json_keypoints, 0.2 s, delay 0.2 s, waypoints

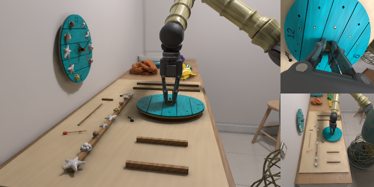R 611 -97 63, 0 1 -100, -99 15 0, 17. Base. Camera 775 708 317, -6 -96 -28, -100 6 -1
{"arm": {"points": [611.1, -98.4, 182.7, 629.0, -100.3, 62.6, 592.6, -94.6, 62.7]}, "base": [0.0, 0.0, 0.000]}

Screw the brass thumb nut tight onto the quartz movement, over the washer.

{"arm": {"points": [611.1, -98.6, 182.4, 618.8, -111.5, 62.4, 603.3, -85.8, 62.4]}}
